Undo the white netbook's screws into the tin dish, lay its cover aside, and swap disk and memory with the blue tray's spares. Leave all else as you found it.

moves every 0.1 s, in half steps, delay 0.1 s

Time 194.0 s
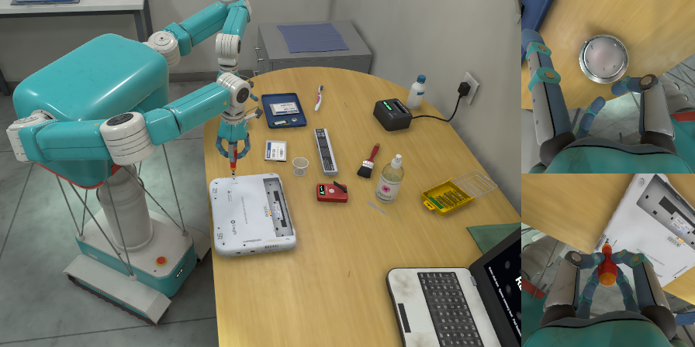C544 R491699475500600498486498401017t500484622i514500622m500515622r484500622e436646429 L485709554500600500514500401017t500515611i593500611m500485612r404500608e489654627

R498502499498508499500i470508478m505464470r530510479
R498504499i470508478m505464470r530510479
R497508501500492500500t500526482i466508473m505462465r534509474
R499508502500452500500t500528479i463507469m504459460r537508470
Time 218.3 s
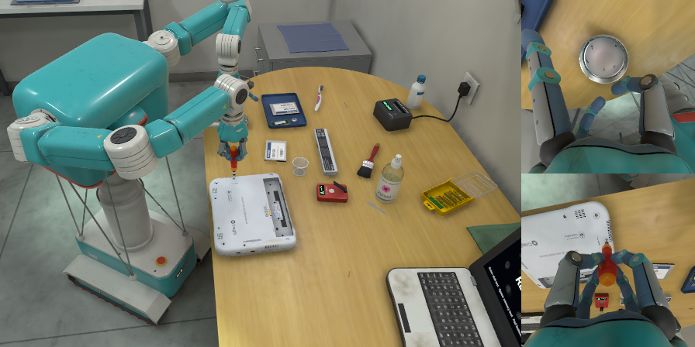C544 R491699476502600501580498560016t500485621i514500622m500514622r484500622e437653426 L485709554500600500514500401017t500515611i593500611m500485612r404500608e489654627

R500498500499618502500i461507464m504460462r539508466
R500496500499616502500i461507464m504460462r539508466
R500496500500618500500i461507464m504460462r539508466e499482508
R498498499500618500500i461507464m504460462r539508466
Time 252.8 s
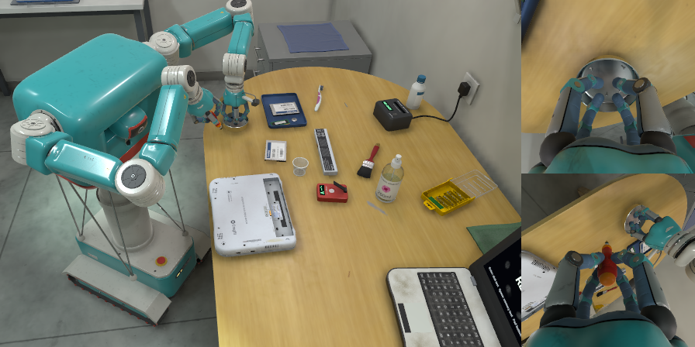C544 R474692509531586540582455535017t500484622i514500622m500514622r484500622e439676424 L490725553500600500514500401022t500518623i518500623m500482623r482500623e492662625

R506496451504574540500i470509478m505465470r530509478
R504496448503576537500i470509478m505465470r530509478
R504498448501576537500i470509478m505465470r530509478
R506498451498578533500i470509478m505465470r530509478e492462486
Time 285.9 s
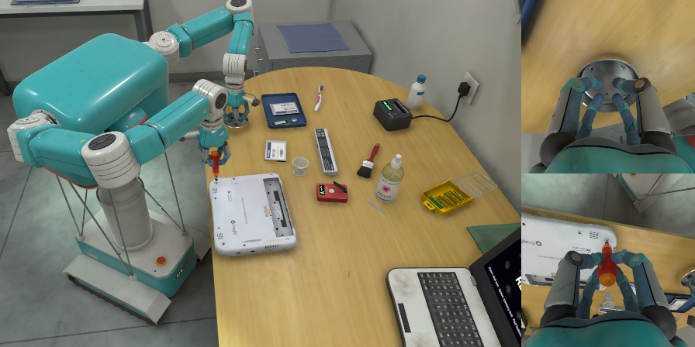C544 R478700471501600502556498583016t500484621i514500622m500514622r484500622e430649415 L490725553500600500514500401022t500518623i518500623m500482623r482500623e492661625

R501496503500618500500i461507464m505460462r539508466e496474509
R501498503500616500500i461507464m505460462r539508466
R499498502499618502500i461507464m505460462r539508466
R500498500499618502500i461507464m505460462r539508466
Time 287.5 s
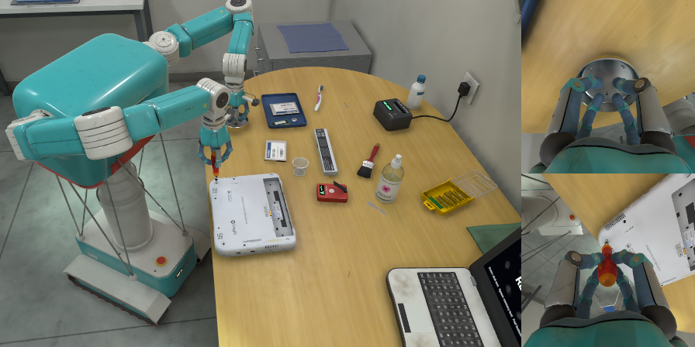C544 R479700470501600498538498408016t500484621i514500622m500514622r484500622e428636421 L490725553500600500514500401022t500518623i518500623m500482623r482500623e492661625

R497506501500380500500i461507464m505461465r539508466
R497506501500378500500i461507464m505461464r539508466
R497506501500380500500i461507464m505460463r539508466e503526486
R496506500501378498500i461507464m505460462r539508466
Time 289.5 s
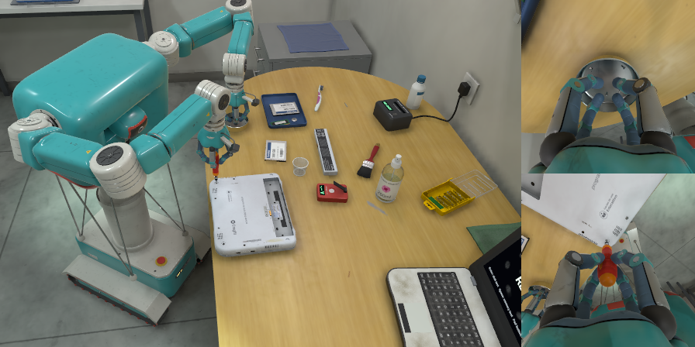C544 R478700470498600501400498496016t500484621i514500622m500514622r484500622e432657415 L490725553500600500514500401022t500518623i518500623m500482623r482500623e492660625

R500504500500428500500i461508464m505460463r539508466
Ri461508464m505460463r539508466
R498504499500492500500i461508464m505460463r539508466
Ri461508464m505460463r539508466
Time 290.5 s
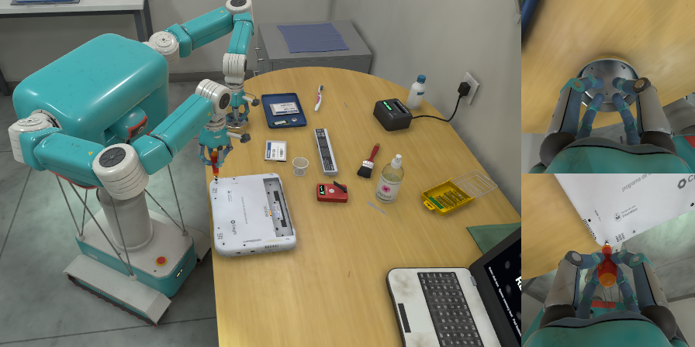C544 R478700470498600500410498457016t500484621i514500622m500514622r484500622e433659416 L490725553500600500514500401022t500518623i518500623m500482623r482500623e492661625

R497496501500612500500t500525483i466509472m505464470r534510474
R497496503499618502500i467509473m506465472r533509475e497488497
R497496503499618502500t500527480i464508469m505461464r536509471
R497496501500618500500t500530477i461507464m504458456r539508466e491482495
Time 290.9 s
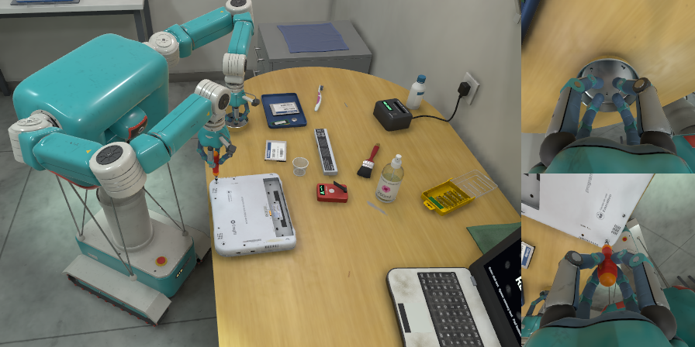C544 R478700470498600501405497530017t500484622i514500622m500515622r484500622e432656415 L490725553500600500514500401022t500518623i518500623m500482623r482500623e492661625

R497498501500618500500i461507464m504458458r539508466
R497498503500618500500i461507464m505461463r539508466
R499498504499618502500i461507464m505462465r539508466e497482503
R499496502499618502500i461507464m505461463r539508466
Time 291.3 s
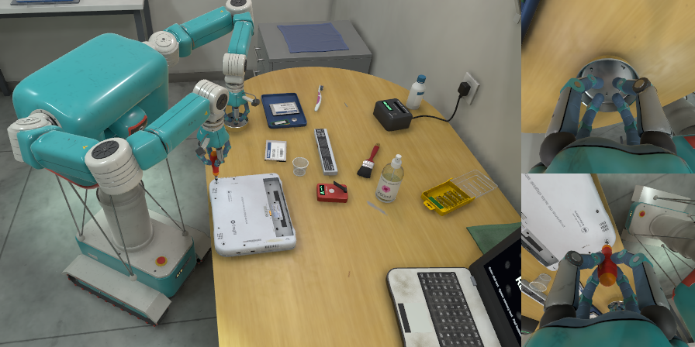C544 R478700470500600502462498592016t500484621i514500622m500514622r484500622e431653415 L490725553500600500514500401022t500518623i518500623m500482623r482500623e492660625

R499496502500618500500i461507464m504460461r539508466
R499498502500618500500i461507464m504460461r539508466e493478502
R501498503500618500500i461507464m504460462r539508466
R501496503499618502500i461507464m505461463r539508466
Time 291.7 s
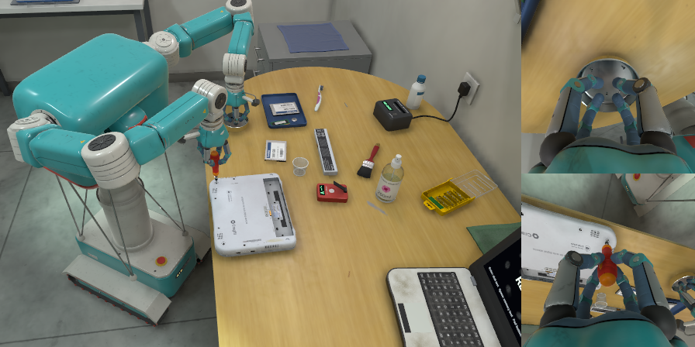C544 R478700470501600502547498588016t500484621i514500622m500514622r484500622e430649415 L490725553500600500514500401022t500518623i518500623m500482623r482500623e492661625

R499498502501618503500i461507464m505460462r539508466e497480507
R500498500500616500500i461507464m504460462r539508466
R500496500500616500500i461507464m504460462r539508466
R499496502500618500500i461507464m505460462r539508466e496476511
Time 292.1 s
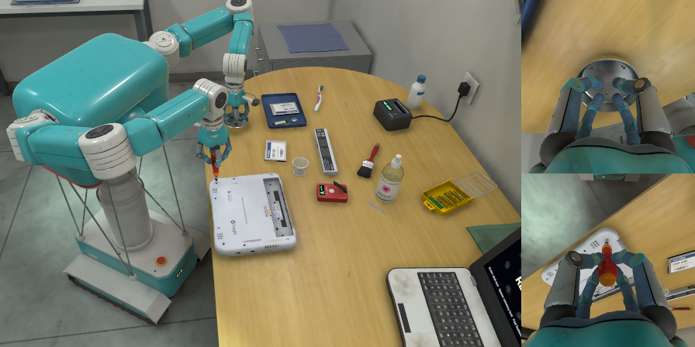C544 R479700470502600500598498522016t500484621i514500622m500514622r484500622e429644417 L490725553500600500514500401022t500518623i518500623m500482623r482500623e492660625

R500498500500618500500i461507464m505460462r539508466
R500496500499618502500i461507464m505460462r539508466
R500498500499618502500i461507464m505460462r539508466e497478514
R498498499500618500500i461507464m505460462r539508466
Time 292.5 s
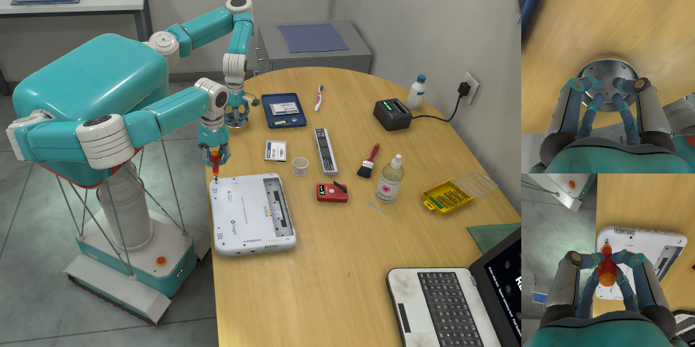C544 R479700470501600498579498439016t500484621i514500622m500514622r484500622e428640419 L490725553500600500514500401022t500518623i518500623m500482623r482500623e492661625

R498498499500618500500i461507464m505460463r539508466e493474512
R499500497500610500500i461507464m505460462r539508466
R498504499500568500500i461507464m504460462r539508466
R497506501500518500500i461507464m505460463r539508466
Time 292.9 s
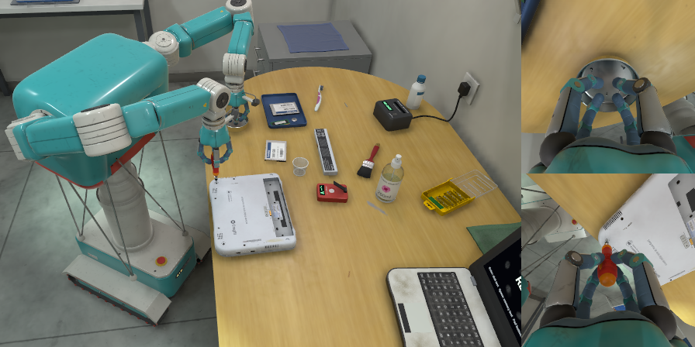C544 R479700470500600498506498400016t500484621i514500622m500514622r484500622e427634422 L490725553500600500514500401022t500518623i518500623m500482623r482500623e492660625

R498506499500456500500t500527481i464508469m505463468r536509471
R497506501500408500500t500529477i461507464m505461463r539508466
R497506501500386500500i461508464m504460461r539508466e507526488
R497506501498378499500t500529478i461508464m504460461r539508466
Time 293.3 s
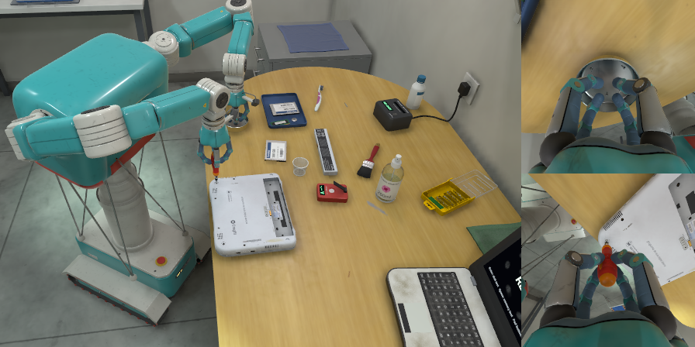C544 R479700470501600498527498404016t500484621i514500622m500514622r484500622e427636421 L490725553500600500514500401022t500518623i518500623m500482623r482500623e492660625

R497506501498378499500i461508464m505461463r539508466
R497506501500378500500i461508464m505461464r539508466e505526487
R497506501500378500500i461508464m505461463r539508466
R497506501500378500500i461508465m505460463r539508466
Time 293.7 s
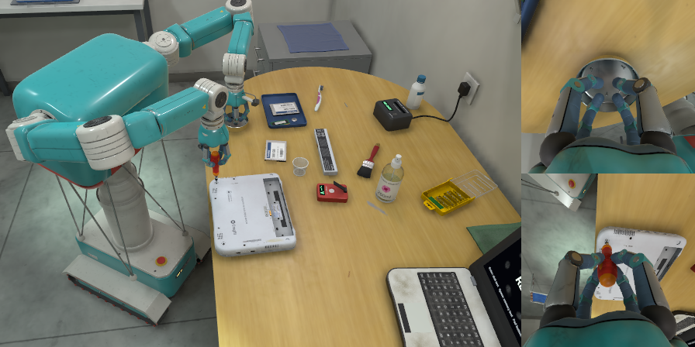C544 R479700470502600499591498459016t500485621i514500622m500515622r484500622e428641418 L490725553500600500514500401022t500518623i518500623m500482623r482500623e492660625

R496506499500378500500i461508465m505460463r539508466e504526489
R496504499500380500500i461508464m505460463r539508466
R496504500498380499500i461508464m505461463r539508466
R498506499498378499500i461508464m505460463r539508466
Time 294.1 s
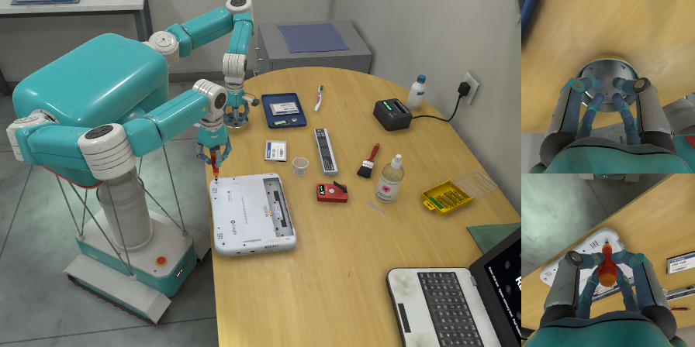C544 R478700471502600501590497544016t500484621i514500622m500514622r484500622e429645416 L490725553500600500514500401022t500518623i518500623m500482623r482500623e492661625

R496504499500378500500i461508464m505460463r539508466e503522493
R497504497500380500500i461508464m505461463r539508466
R499504497501380498500i461508464m505460463r539508466
R499504497501378498500i461508464m505461463r539508466e505520498
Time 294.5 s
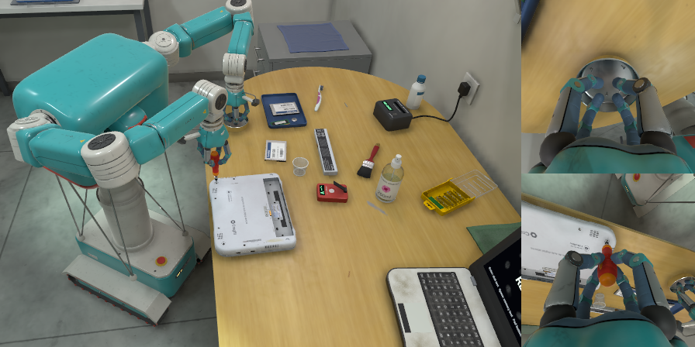C544 R478700471501600502524497597016t500484621i514500622m500514622r484500622e430650415 L490725553500600500514500401022t500518623i518500623m500482623r482500623e492660625

R499504497498380499500i461508464m505460463r539508466
R499504497498380499500i461508464m505460463r539508466
R499504497500380500500i461508464m505461463r539508466
R499504497501378498500i461508464m505461463r539508466e506518500
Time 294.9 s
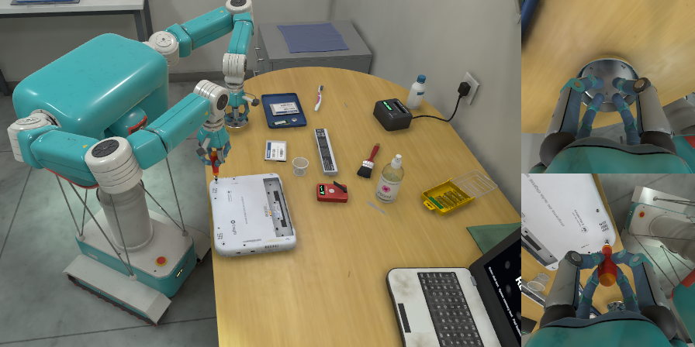C544 R478700470499600502442498581016t500484621i514500622m500514622r484500622e431654415 L490725553500600500514500401022t500518623i518500623m500482623r482500623e492661625

R501504498499378497500i461508464m505461463r539508466
R501504498499378497500i461508464m505460463r539508466
R500504500500378500500i461508464m505461463r539508466e504514501
R500504500500388500500i461508464m505461463r539508466
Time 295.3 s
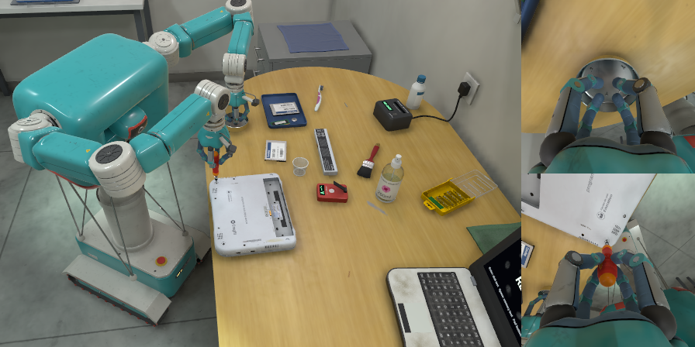C544 R478700470498600501400498507016t500484621i514500622m500514622r484500622e432657415 L490725553500600500514500401022t500518623i518500623m500482623r482500623e492661625

R500504500498428499500i461508464m505460463r539508466
R500504500500470500500i461508464m505460463r539508466
Ri461508464m505460463r539508466
R498504499i461508464m505461463r539508466
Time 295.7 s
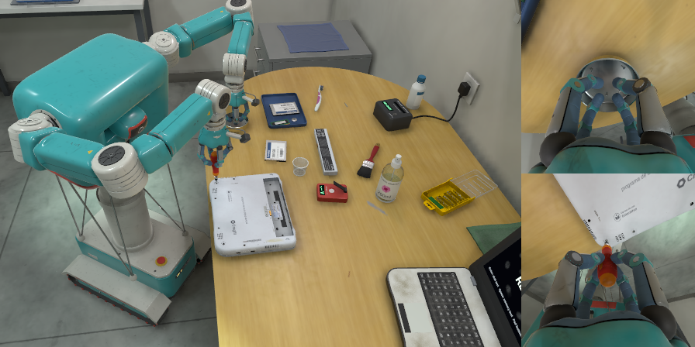C544 R478700470498600499410498456016t500484621i514500622m500514622r484500622e433658416 L490725553500600500514500401022t500518623i518500623m500482623r482500623e492661625

Ri461508464m505461463r539508466
R498500499i461508464m505460463r539508466
R498494499500506500500i461508465m504460463r539508466
R498494499500546500500i461508464m504460462r539508466
R497494501500590500500i461508464m504460462r539508466
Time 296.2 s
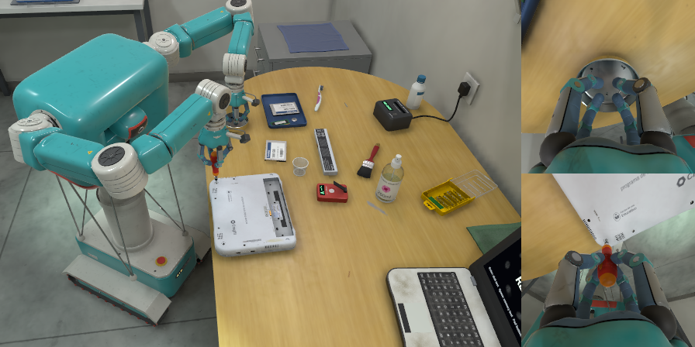C544 R478700470497600500408498461016t500484621i514500622m500514622r484500622e433658416 L490725553500600500514500401022t500518623i518500623m500482623r482500623e492661625

R497496501500612500500t500525483i466509473m505465471r534510474e497484497
R497496501499616502500i467509473m506466472r533509475
R497496501499618502500t500527480i464508469m505461464r536509471
R497498501499620502500t500530477i461507464m504458455r539508466e494484498
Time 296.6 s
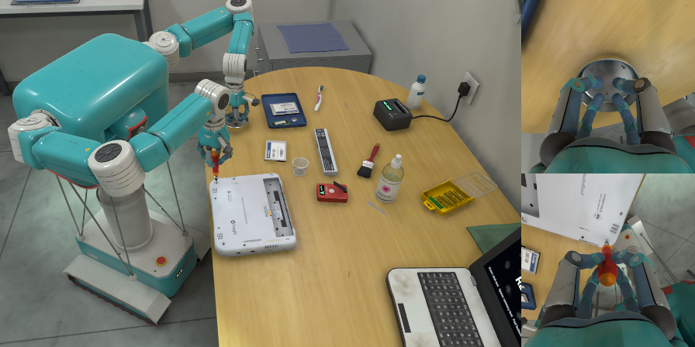C544 R478700470498600502408497540017t500484621i514500622m500515622r484500622e432656415 L490725553500600500514500401022t500518623i518500623m500482623r482500623e492660625

R497498503500618500500i461507464m504458458r539508466
R497496503500618500500i461507464m505461463r539508466
R499498504499616502500i461507464m505462465r539508466e496486500
R501496503499618502500i461507464m505461463r539508466
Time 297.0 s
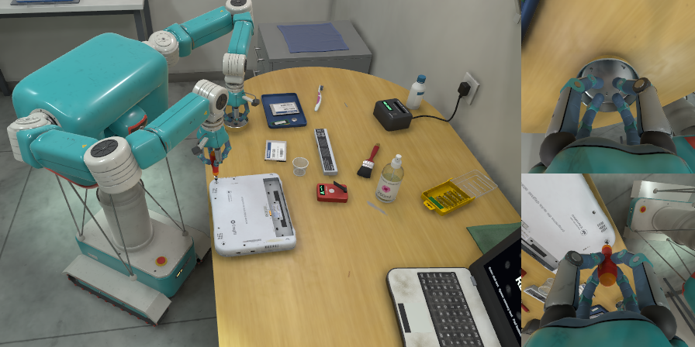C544 R478700470500600503472497596016t500484621i514500622m500514622r484500622e430653415 L490725553500600500514500401022t500518623i518500623m500482623r482500623e492660625

R499496502500618500500i461507464m504460461r539508466e495480502
R499496502500618500500i461507464m504460461r539508466
R499498502499618502500i461507464m504460462r539508466e494478504
R501498503499620502500i461507464m505461463r539508466
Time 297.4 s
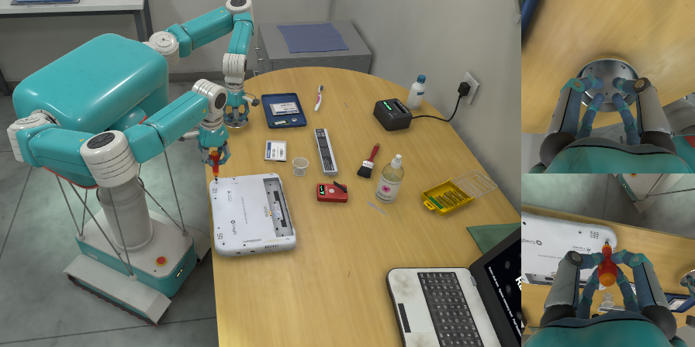C544 R478700471502600502555498583016t500484621i514500622m500514622r484500622e429649415 L490725553500600500514500401022t500518623i518500623m500482623r482500623e492661625

R501498503500618500500i461507464m505460463r539508466
R499498502500618500500i461507464m504460462r539508466e496478509
R500496500500618500500i461507464m504460462r539508466
R500496500500616500500i461507464m504460462r539508466e496474511
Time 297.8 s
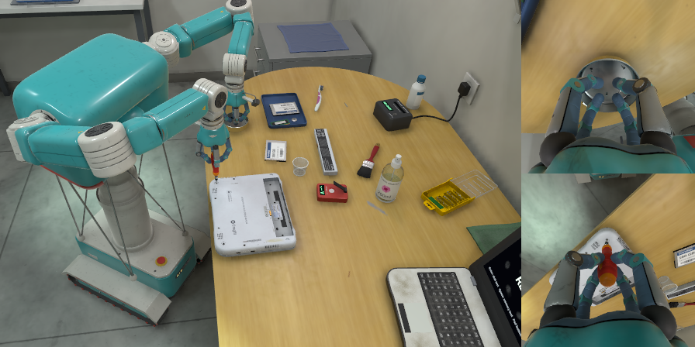C544 R479700471502600500599498511016t500484621i514500622m500514622r484500622e429644417 L490725553500600500514500401022t500518623i518500623m500482623r482500623e492661625

R500498500500618500500i461507464m504460462r539508466
R498498499499618502500i461507464m504460462r539508465
R500498500499618502500i461507464m504460462r539508465e496476516
R498498499500618500500i461507464m504460463r539508466
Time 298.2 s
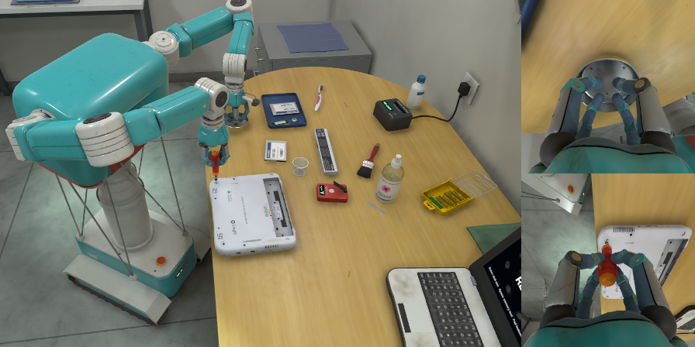C544 R479700470501600498572498431016t500484621i514500622m500514622r484500622e428639419 L490725553500600500514500401022t500518623i518500623m500482623r482500623e492660625

R498500499500616500500i461507464m504460463r539508466
R499500497500610500500i461507464m504460462r539508465e497480514
R498504499500570500500t500528480i463508468m505462466r537509469
R497506501500518500500t500528479i462508467m505461465r538509468
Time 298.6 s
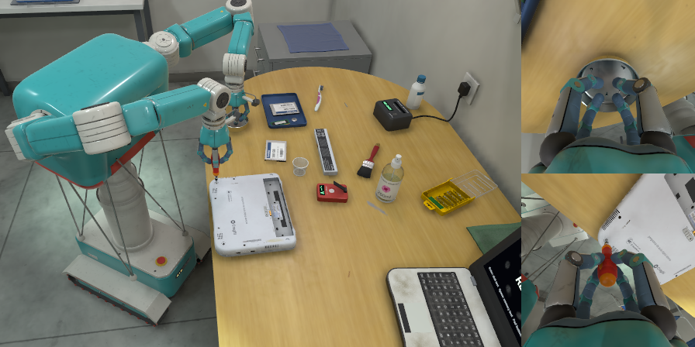C544 R479700470500600498500498400016t500484621i514500622m500514622r484500622e427634422 L490725553500600500514500401022t500518623i518500623m500482623r482500623e492661625

R498506499500456500500t500529478i461508464m504460462r539508466
R500506500500406500500i461508464m504460461r539508466
R497506501500384500500i461508464m504460462r539508466e506526485
R497506501500378500500i461508465m505461464r539508466
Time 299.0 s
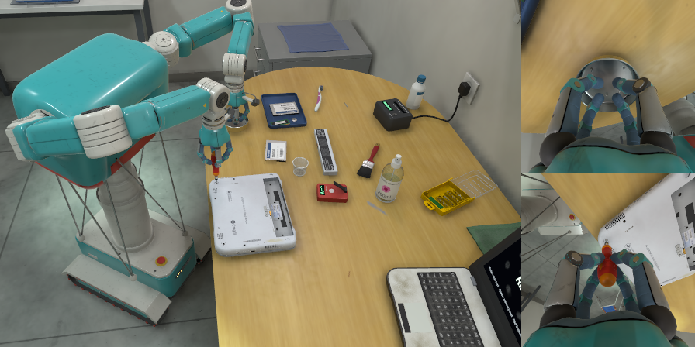C544 R479700470501600498538498408016t500484621i514500622m500514622r484500622e427636421 L490725553500600500514500401022t500518623i518500623m500482623r482500623e492661625

R497506501500376500500i461508465m505461464r539508466
R497506501500376500500i461508465m504460463r539508466e505526487
R497506501500378500500i461508464m504460462r539508466
R496506500498378499500i461508465m504460463r539508466
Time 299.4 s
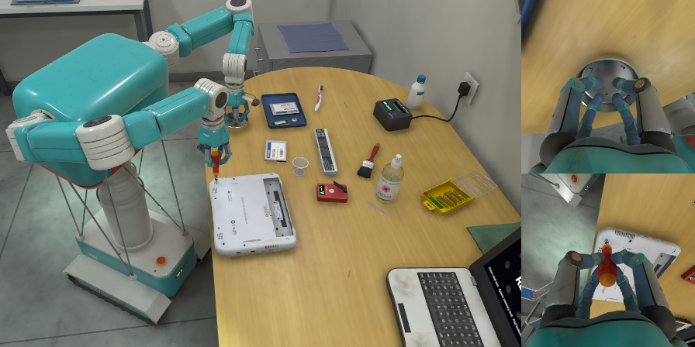C544 R479700471502600499596498471016t500484621i514500622m500514622r484500622e428640419 L490725553500600500514500401022t500518623i518500623m500482623r482500623e492661625

R496506500501378498500i461508464m505461463r539508466e504524489
R496504499500376500500i461508464m505461463r539508466
R496504499500378500500i461508465m504460463r539508466
R498504499500378500500i461508465m504460463r539508466
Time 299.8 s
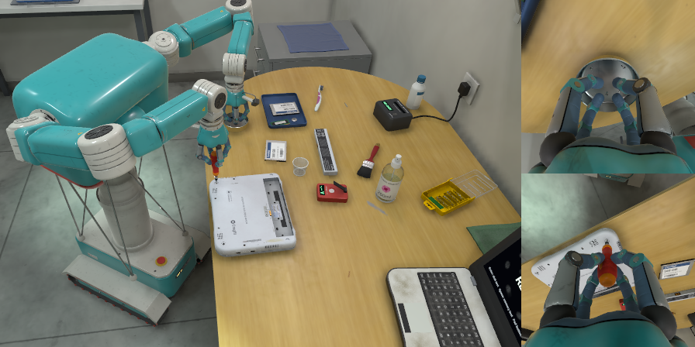C544 R478700471502600501583498555016t500484621i514500622m500514622r484500622e429645416 L490725553500600500514500401022t500518623i518500623m500482623r482500623e492660625

R498504499499378497500i461508465m505460463r539508466e503522493
R496504499499376497500i461508465m505460463r539508466
R497504497498376499500i461508465m505460463r539508466
R499504497500378500500i461508464m505460463r539508466
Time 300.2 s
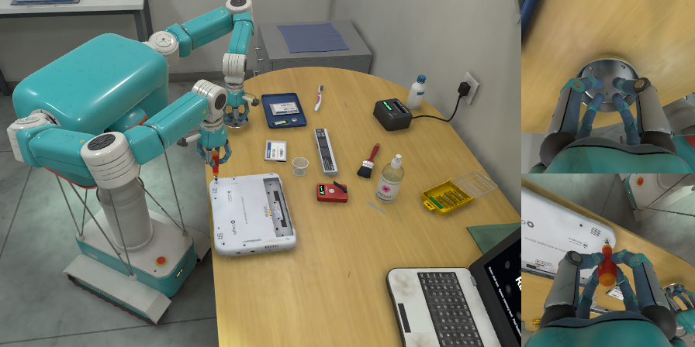C544 R478700471501600502511497599016t500484621i514500622m500514622r484500622e430649415 L490725553500600500514500401022t500518623i518500623m500482623r482500623e492661625

R499504497500378500500i461508464m505461463r539508466e506520500
R499504497498376499500i461508465m505460463r539508466
R499504497499378497500i461508465m505460463r539508466
R501504498501378498500i461508465m505460463r539508466e506518500
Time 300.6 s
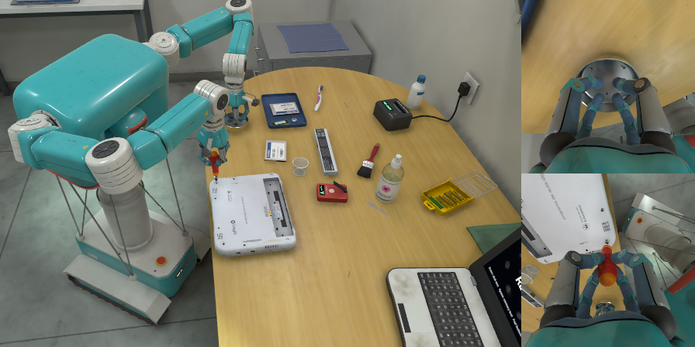C544 R478700470499600502430498571016t500484621i514500622m500514622r484500622e431654415 L490725553500600500514500401022t500518623i518500623m500482623r482500623e492661625

R501504498500376500500i461508464m505461463r539508466
R500504500498378499500i461508464m505460463r539508466
R501504498498378499500i461508465m505460463r539508466e504514501
R501504498501384498500i461508465m504460463r539508466
